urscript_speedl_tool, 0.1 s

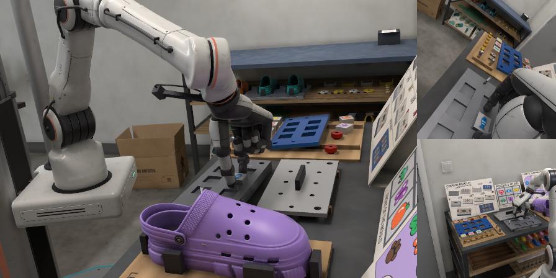R 18 378 898, -1 100 -1, 43 2 90, 25, tips 21 34 177, 21 100 178, 9 60 97, -14 57 86, -31 57 77. Base. Camera 1224, -4 31 95, 99 11 0

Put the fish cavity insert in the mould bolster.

speedl(in_tool([0.000, 0.000, -0.063, 0.00, 0.00, 0.00]), a=5)
rq_move(207)
set_thumb([0.000, 0.000, 0.000])
set_index([0.000, 0.000, 0.000])
set_middle([-0.002, 0.013, 0.002])
set_ring([0.002, -0.012, 0.004])
set_little([0.000, 0.000, 0.000])
set_base([0.000, 0.000, 0.00])
